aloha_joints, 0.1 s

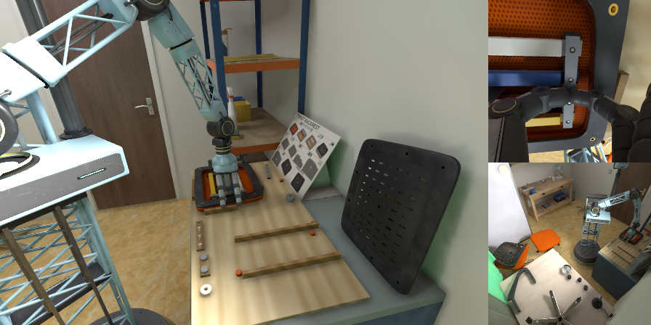R joints -88 54 -6 107 -2 23 125, 164 598 41, 9 -7 -99, 77 -63 12, 0, tips 0 -13 157, 30 120 161, 0 8 159, -30 121 160. Torso joints 689. Base. Camera 798 -8 588, -60 68 -43, 77 64 -5
[-1.529, 0.949, -0.106, 1.859, -0.034, 0.399, 2.181, 0.00, 0.000, -0.013, 0.157, 0.030, 0.120, 0.161, 0.000, 0.008, 0.159, -0.030, 0.121, 0.160, 0.689, 0.000, 0.000, 0.000]

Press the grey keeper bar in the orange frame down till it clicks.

[-1.528, 0.966, -0.105, 1.852, -0.033, 0.392, 2.181, 0.00, 0.000, -0.009, 0.157, 0.030, 0.124, 0.157, 0.000, 0.007, 0.160, -0.030, 0.124, 0.158, 0.689, 0.000, 0.000, 0.000]
